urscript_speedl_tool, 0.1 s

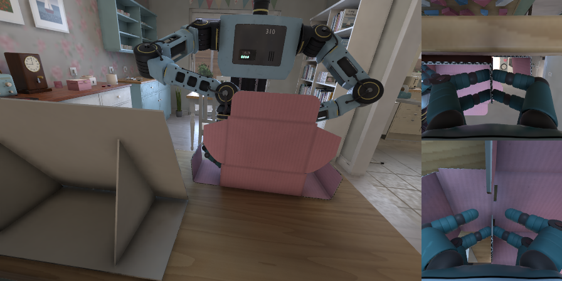R 51 299 516, -3 98 -21, 99 0 -12, 36, tips 19 -26 110, 19 26 111, -19 7 116, -19 -7 115. L 286 283 574, -14 29 -95, 99 0 -15, 0, tips 19 5 107, 19 -7 108, -19 -6 107, -19 6 107. Base. Camera 323, 2 38 92, 100 -5 0

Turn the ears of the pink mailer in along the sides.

speedl(in_tool([0.000, 0.000, 0.000, 0.00, 0.00, 0.00]), a=5) # right
rq_move(172) # right
set_thumb([0.000, 0.000, 0.000]) # right
set_index([0.000, 0.000, 0.000]) # right
set_middle([0.000, 0.000, 0.000]) # right
set_ring([0.000, 0.000, 0.000]) # right
speedl(in_tool([-0.035, 0.007, 0.044, -0.02, 1.20, -0.03]), a=5) # left
rq_move(255) # left
set_thumb([0.000, 0.000, 0.000]) # left
set_index([0.000, 0.000, 0.000]) # left
set_middle([0.000, 0.000, 0.000]) # left
set_ring([0.000, 0.000, 0.000]) # left
set_base([0.000, 0.000, 0.00])
